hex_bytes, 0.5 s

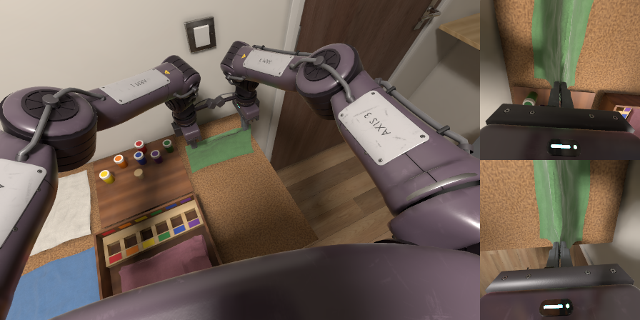R 18 606 537, 0 100 -1, -43 1 90, 3. L -160 604 454, 0 100 0, 43 0 -90, 2. Base. Camera 702, 0 84 54, 100 0 0

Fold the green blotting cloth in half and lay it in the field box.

8057F8665800800800F257FD7FD65A800800800FFF800800800
